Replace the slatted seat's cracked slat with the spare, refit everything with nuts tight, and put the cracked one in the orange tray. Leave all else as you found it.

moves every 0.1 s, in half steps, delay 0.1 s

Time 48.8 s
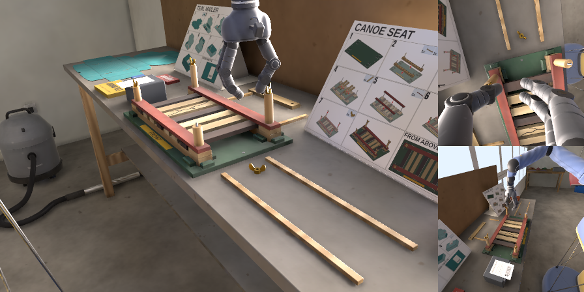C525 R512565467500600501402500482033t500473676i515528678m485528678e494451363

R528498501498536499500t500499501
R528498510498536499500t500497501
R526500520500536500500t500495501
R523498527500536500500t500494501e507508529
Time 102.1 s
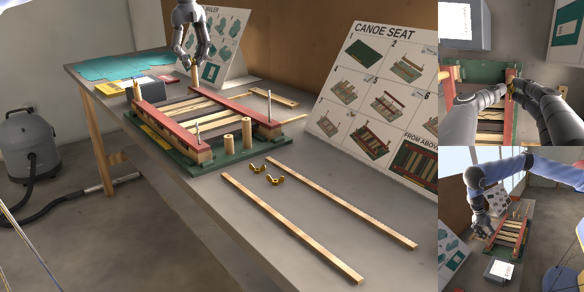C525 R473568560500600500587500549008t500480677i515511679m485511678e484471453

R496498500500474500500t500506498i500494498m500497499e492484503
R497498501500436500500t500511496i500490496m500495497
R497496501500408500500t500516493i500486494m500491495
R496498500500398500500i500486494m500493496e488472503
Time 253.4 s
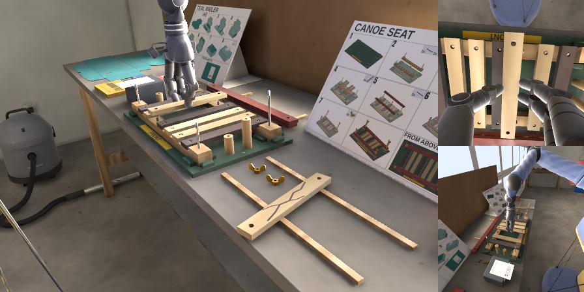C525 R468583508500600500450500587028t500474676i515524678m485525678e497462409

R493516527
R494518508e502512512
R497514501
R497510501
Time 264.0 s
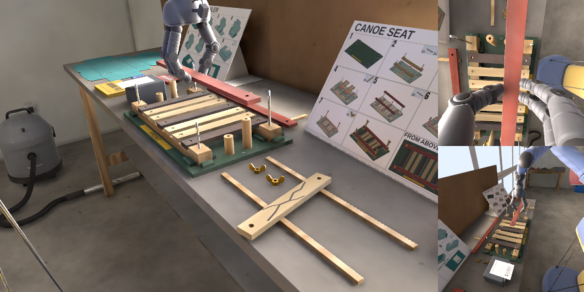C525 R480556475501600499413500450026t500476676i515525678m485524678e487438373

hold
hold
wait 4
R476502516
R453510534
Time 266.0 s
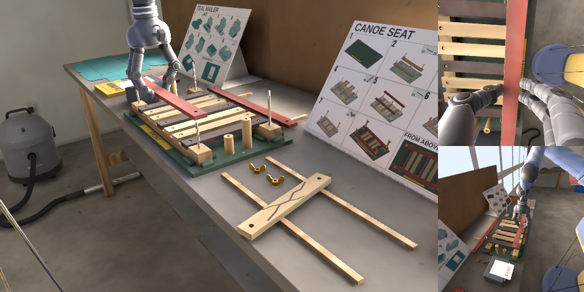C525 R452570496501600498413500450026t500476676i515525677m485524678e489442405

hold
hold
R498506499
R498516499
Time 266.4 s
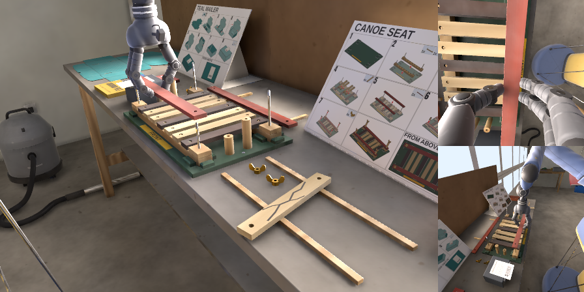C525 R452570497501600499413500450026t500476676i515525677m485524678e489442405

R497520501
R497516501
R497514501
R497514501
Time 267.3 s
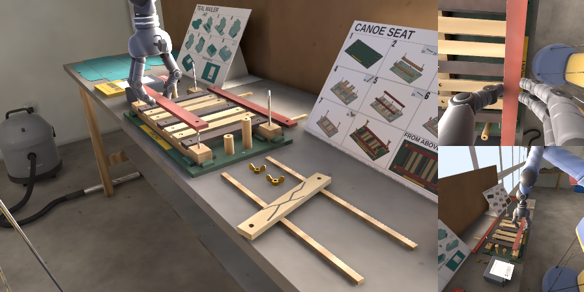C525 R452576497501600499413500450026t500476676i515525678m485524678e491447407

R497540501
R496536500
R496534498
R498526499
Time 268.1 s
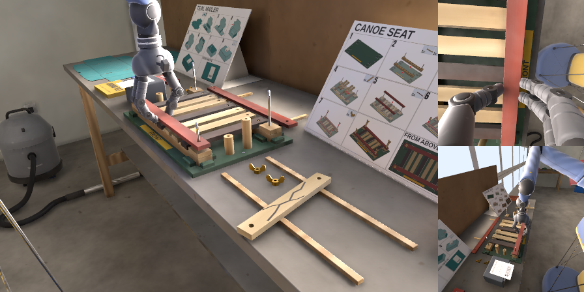C525 R452589497501600498413500450026t500476676i515525678m485524678e494454411

hold
hold
Rt500511496i500491497m500491497
R497498501499498497500t500501500i500499500m500499500
Rt500499500i500501500m500501500
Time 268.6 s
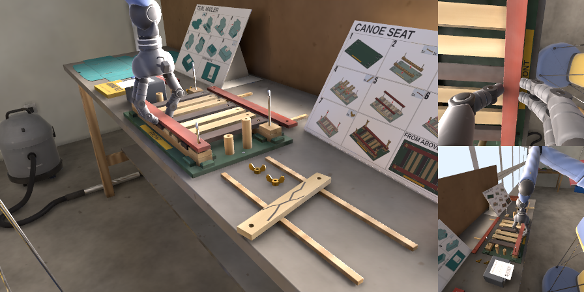C525 R453589497501600499413500450027t500476676i515525678m485525678e494454411

R497496501500500500500t500498500i500503500m500503500
Rt500497500i500503500m500504500
R498498499t500493500i500506500m500506500
Ri500504500m500504500
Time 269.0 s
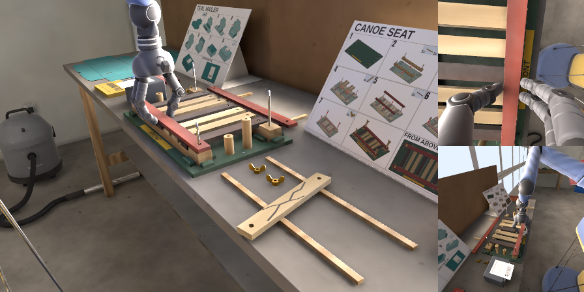C525 R453589497501600499413500450034t500472677i515528678m485528678e494454411

R497494501
R497472501
R497452501500502500500e487470484
R501444507500510500500
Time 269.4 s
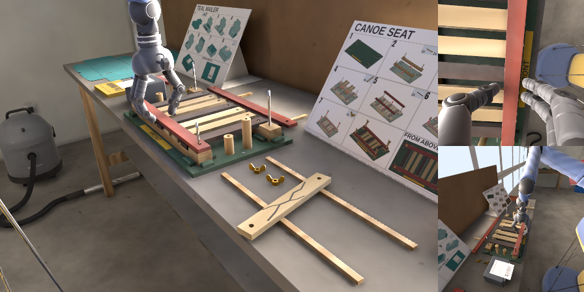C525 R453584497501600499413500450042t500467677i515532678m485532678e492451409

R507450514500520500500
R520468530500540500500
R530484546500560500500
R541494561500582500500e505522528
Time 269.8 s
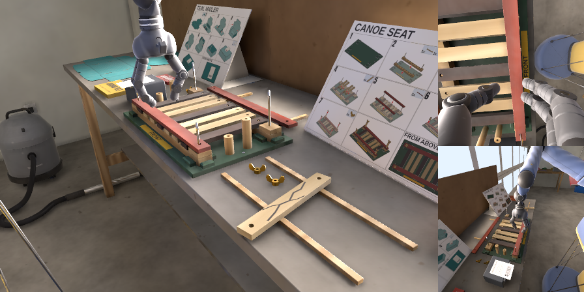C525 R457577502500600499403500475042t500467677i515532678m485532678e491449410

R548494571501598498500e505524535
R552490577501604498500e505530539
R554490578501608498500e505536544
R554492578501608498500e504536545
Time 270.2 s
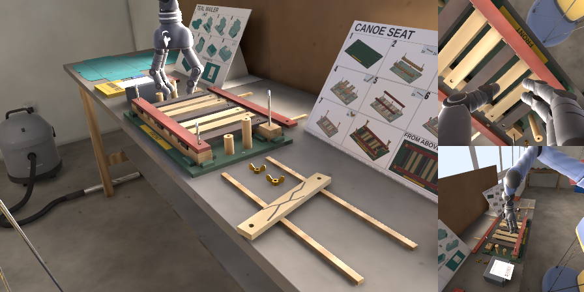C525 R468575517499600499411500547042t500467677i515532678m485532678e492455418

R554492578502610496500e503540549
R552492577502606496500e499538552
R551492574502606496500e489520556
R551490574501604498500e478504560
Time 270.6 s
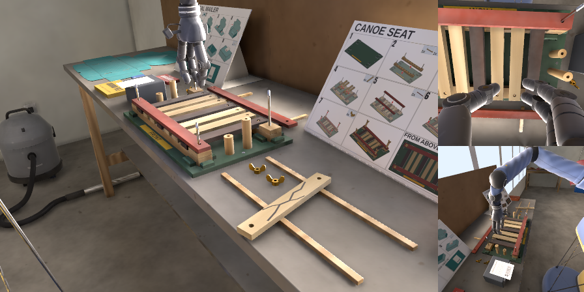C525 R478574531499600500461500592042t500467677i515532678m485532678e492460426

R551490574501604498500e478508562
R553490575501604498500e473506567
R552492572500604496500e473512569
R549492569500598496500e468508569
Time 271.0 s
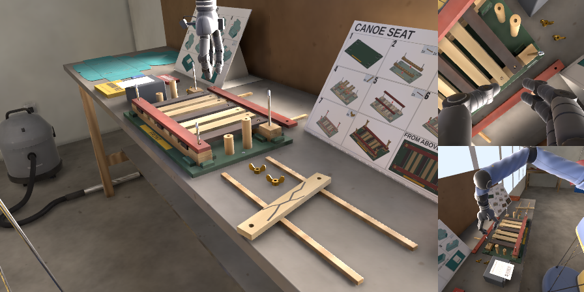C525 R489573547499600500535501594042t500467677i515532678m485532678e487461439

R544492565501590498500e470514565
R535492554502572496500e477520553
R525496539502554496500e487528540
R513496521501532498500
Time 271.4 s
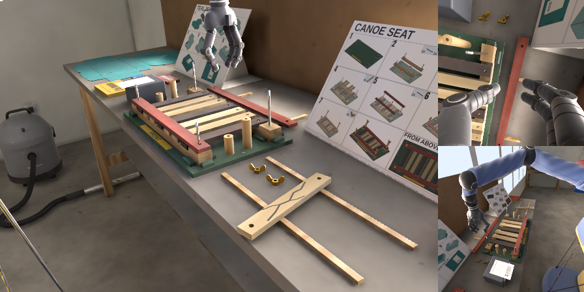C525 R499572560500600500584500555042t500467677i515532678m485532678e480464454

R503496508
hold
hold
R497498501501500498500
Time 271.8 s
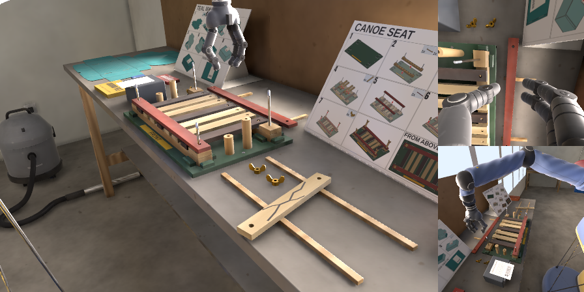C525 R499571561500600500587500550042t500467677i515532678m485532678e480465455

hold
hold
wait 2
R510508478
R522520453
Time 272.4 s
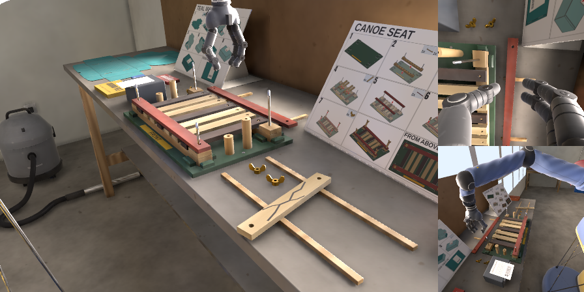C525 R499572561500600500587500550042t500467677i515532678m485532678e480465455

R536532431
R543538420e541518435
R545540415e541518430
R545538417e538520432
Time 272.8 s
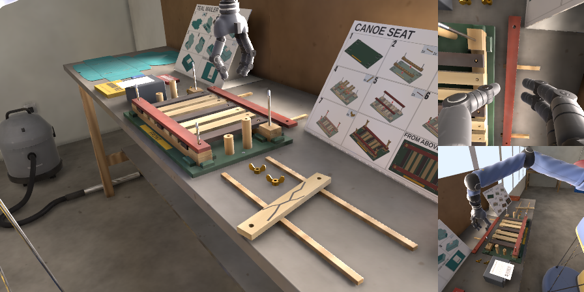C525 R508579546500600500587499550042t500467677i515532678m485532678e490468439

R538540427e533528443
R530544441e525528456
R517546466e518532479
R506546487e510530498
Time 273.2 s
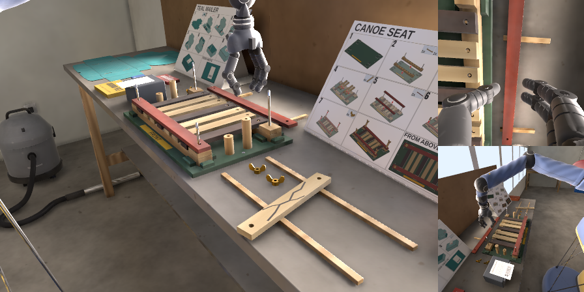C525 R515587533500600500587500550042t500467677i515532678m485532678e495471430

R499544497
R496538498
R496520498
R498506499
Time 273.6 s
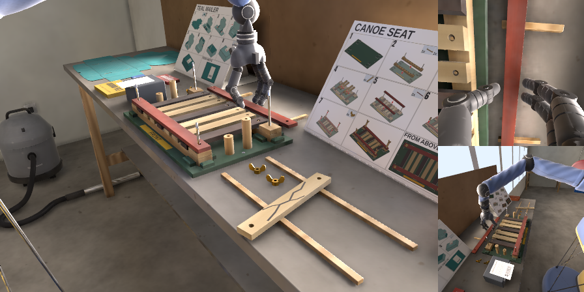C525 R516597531500600500587500550042t500467677i515532678m485532678e497477429

hold
hold
Rt500504500i500496500m500496500
Rt500505500i500495500m500495500
Rt500505500m500495500
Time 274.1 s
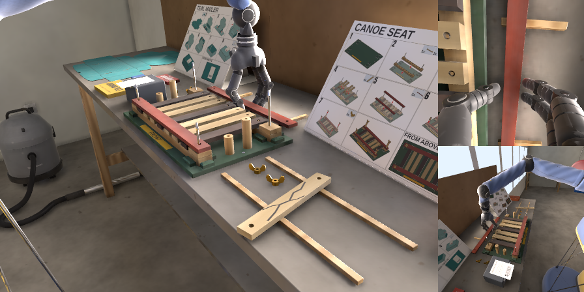C525 R516598531500600500587500550039t500468677i515530678m485530678e497477429

Rt500505500i500495500m500495500
Rt500505500i500495500m500495500
Rt500505500i500495500m500495500
Rt500504498i500497499m500497499
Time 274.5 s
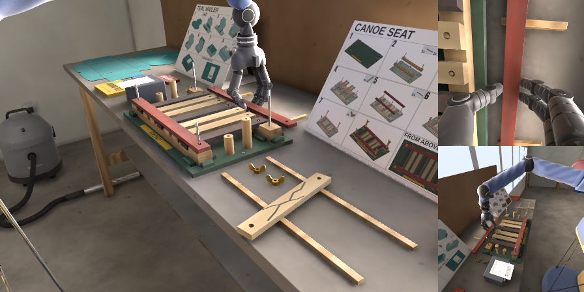C525 R516598531500600500587500550029t500473677i515525678m485525678e497477429

Rt500513495i500491497m500491497
Rt500521491i500485494m500485494
R497494501t500523491i500483494m500483494
R497482501i500482494m500482494
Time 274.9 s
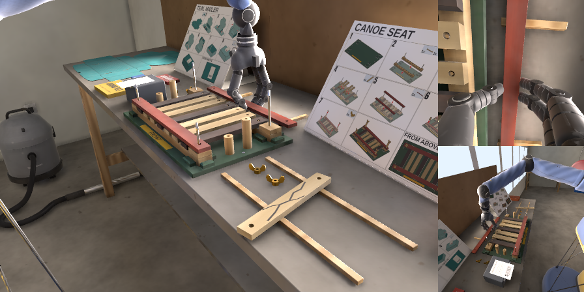C525 R516598531500600500587500550026t500475676i515524678m485524678e497477429

R497468501
R498456499
R496448500502500501500
R496434500e492466492
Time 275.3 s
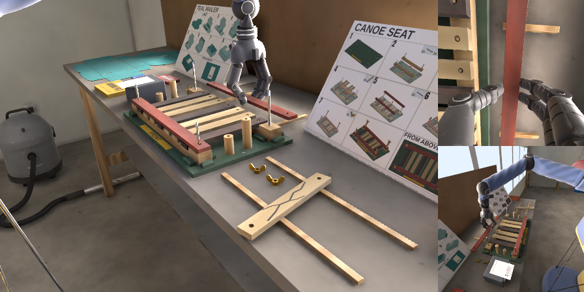C525 R516590531500600501587499550026t500475676i515524678m485524678e496473427

R497420501e488458497
R497410501e486456498
R495410502499500502500e486460498
R489410504e479450504
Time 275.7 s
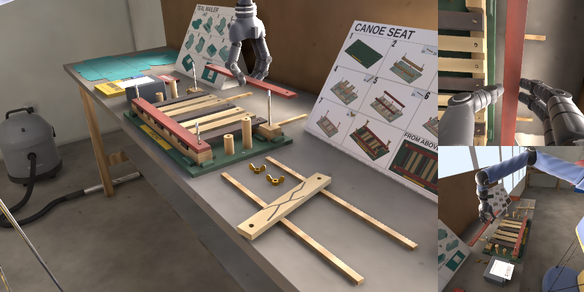C525 R516575531500600501587499550026t500475676i515524678m485524678e494466426

R482410512e466430514
R465420526500500500500e463436525
R449430537e467456531
R437444545e471474537
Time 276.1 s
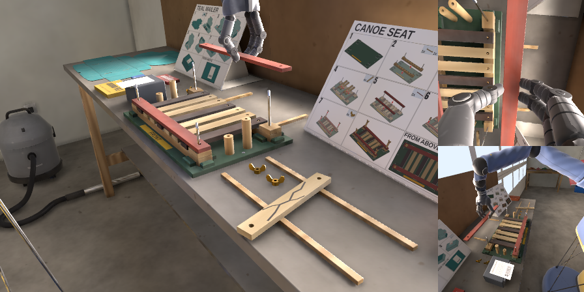C525 R510557535500600501587500550026t500475676i515524678m485524678e487450429

R436450548e471478542
R442460543e467472540
R456470531e467466531
R473484517e479480519
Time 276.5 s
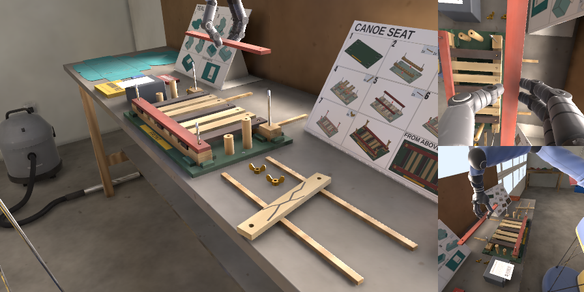C525 R499549543500600501587500550026t500475676i515524678m485524678e482445434

R489490506
hold
hold
hold
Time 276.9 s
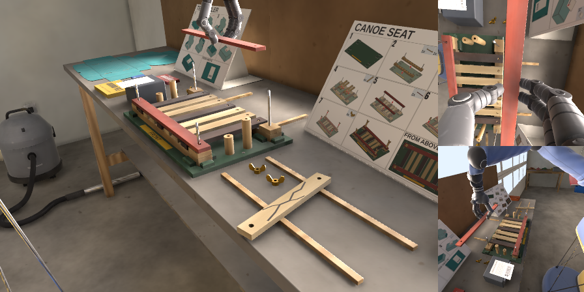C525 R498548544499600501587500550026t500475676i515524678m485524678e479442436

hold
hold
hold
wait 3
R500504474
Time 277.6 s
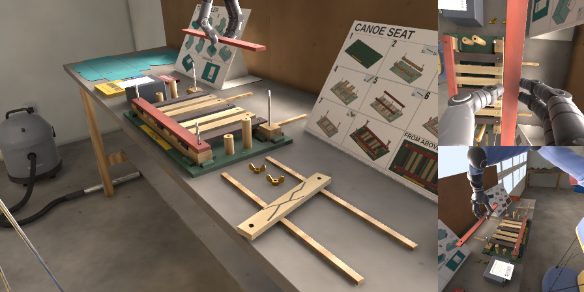C525 R497548544499600501587500550026t500475676i515524678m485524678e479442436

R504510445
R509514419e532504427
R510516406e531502418
R509518404500498500500e531506413
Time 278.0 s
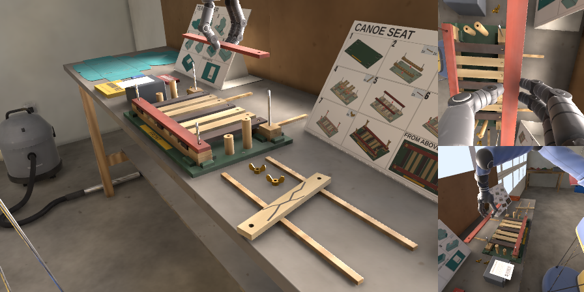C525 R499551530500600502587499550026t500475676i515524678m485524678e484442422

R510518406e530510415
R510522417e525512426
R507524433499500502500e520514443
R502532460
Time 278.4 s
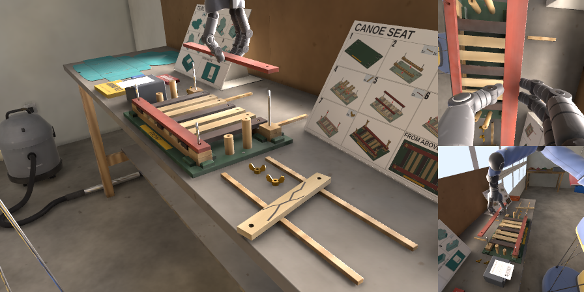C525 R502557512500600502586499551026t500475676i515524678m485524678e489443405

R499534482
R497522497
R496506500
hold
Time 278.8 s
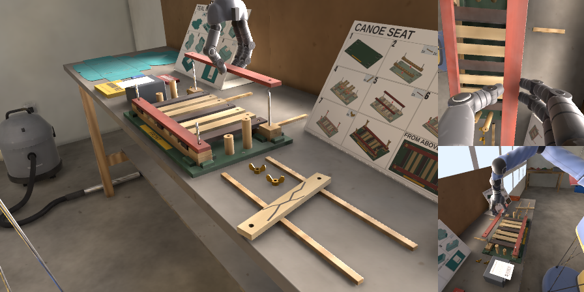C525 R502562510499600502586500551026t500475676i515524678m485524678e491446403

hold
hold
hold
R497506501498500499500
R497514501
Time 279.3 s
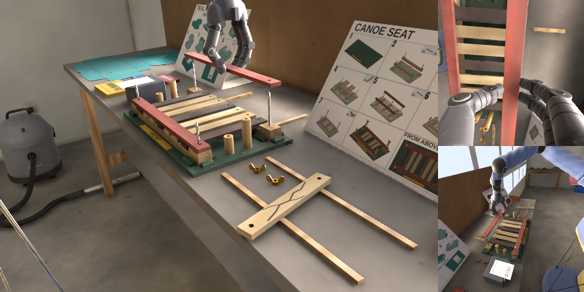C525 R502562510499600501586500551026t500475676i515524678m485524678e491446404

R497518501
R497516501
R497514501
R497512501
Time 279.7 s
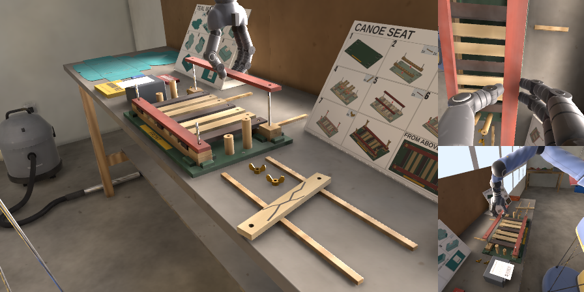C525 R502566510499600501586500551026t500475676i515524678m485524678e492449405

R497506501
hold
hold
R496516500e503510508
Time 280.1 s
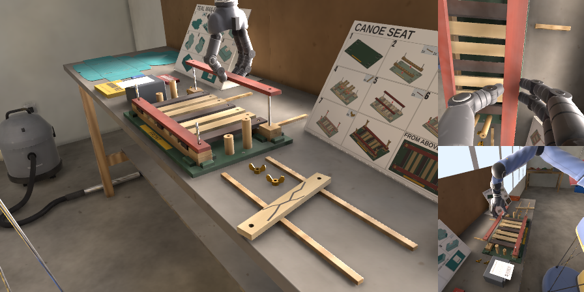C525 R502568510499600501586500551026t500475676i515524678m485524678e493450405

R496536500e507520509
R497546501
R498544499
R498542499
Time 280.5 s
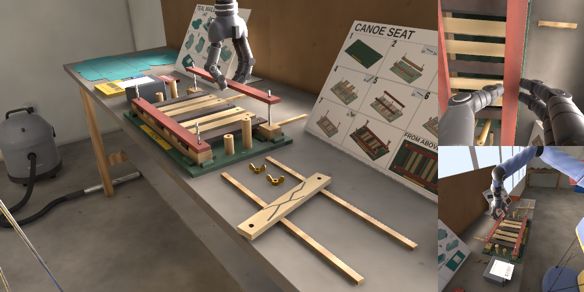C525 R502575510499600500586500551026t500475676i515524678m485524678e494454407

R496542500
R496540500
R497534501e507520509
R498526499
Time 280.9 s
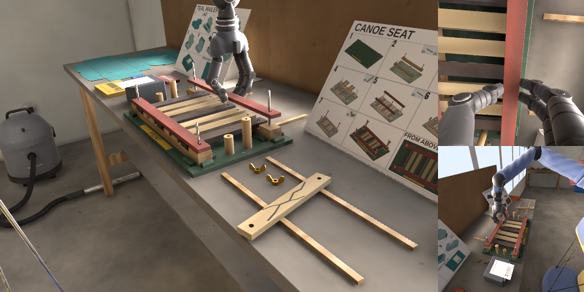C525 R502584510499600501586500551026t500476676i515524678m485524678e496459408

R497516501
R496508500
hold
R498498499
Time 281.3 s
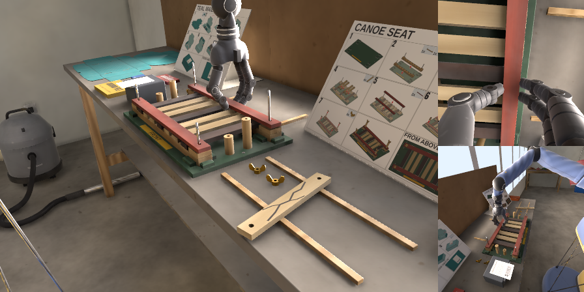C525 R502588510499600501586500551026t500476676i515524678m485524678e497460409

hold
hold
R497496501
Rt500511497i500491497m500491497
Rt500499500i500499500m500499500
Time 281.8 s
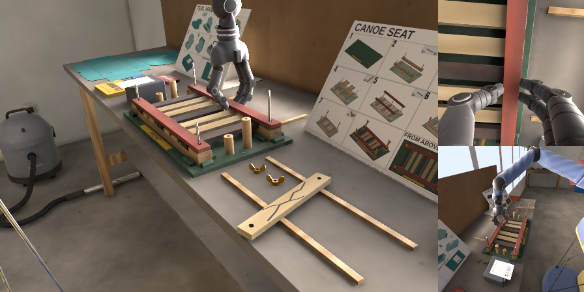C525 R502588510499600501586500551026t500475676i515524678m485524678e497460408

Rt500499500i500501500m500501500
Rt500498499i500503500m500503500
Rt500498500i500504500m500504500
Rt500495500i500506500m500507500
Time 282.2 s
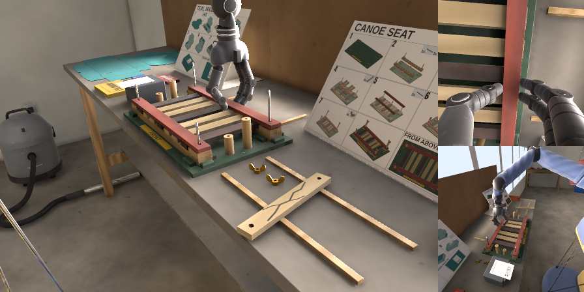C525 R502588510499600501586500551032t500472676i515527678m485527678e497460408

Rt500495500m500505500
Rt500496500
R497484501
R497458501
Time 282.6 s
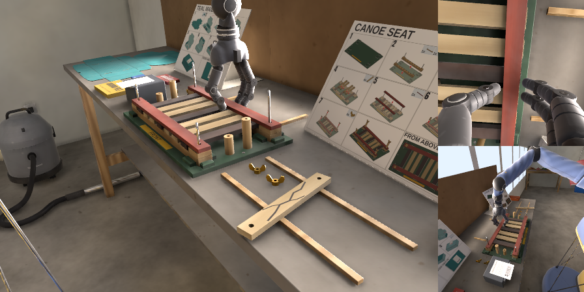C525 R502587510499600501586500551042t500467676i515532678m485532678e497460408

R494440504498492499500
R488442508498478499500
R479460517500452500500e481464520
R471476527500422500500e478464532
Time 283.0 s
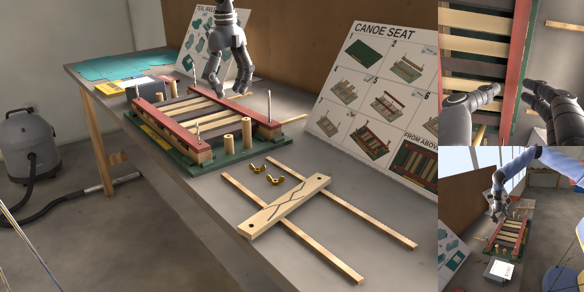C525 R501578511500600500580500560042t500467676i515532678m485532678e495455408

R464488532500402500500e475466544
R460490537500390500500e470466548
R460490537500388500500e468464549
R458490536500386500500e466464549
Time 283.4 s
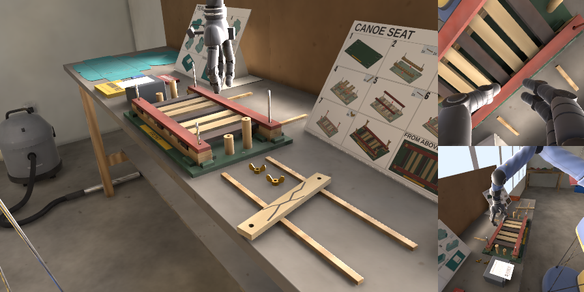C525 R494575518500600500521500598042t500467676i515532678m485532678e489446416

R458490536502388501500e464466548
R459488539502386501500e460464548
R459488539502386501500e459466550
R459488539500388500500e457466549
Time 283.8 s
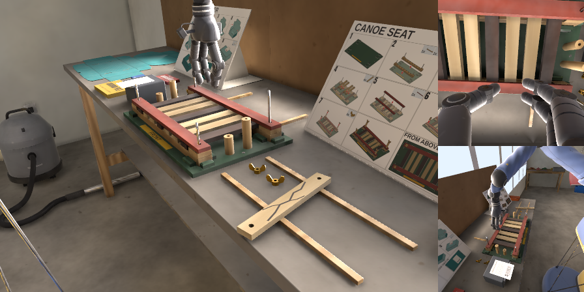C525 R485573526500600500435500576042t500467676i515532678m485532678e478436428

R458490536500386500500e454466552
R458490536502388501500e451466548
R458490536502388501500e449468548
R457490538502384501500e443468552
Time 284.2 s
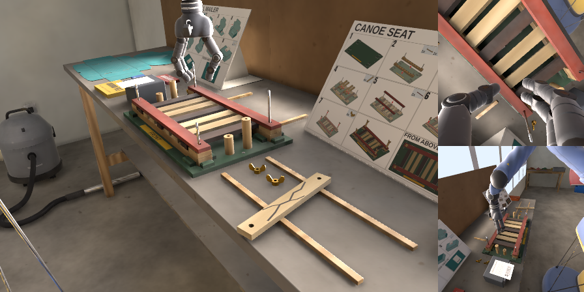C525 R476572534500600500400500505042t500467676i515532678m485532678e467428438

R457488540502382501500e440468553
R457490538502382501500e438470552
R457488538502380501500e434472552
R457490540502380501500e432476551
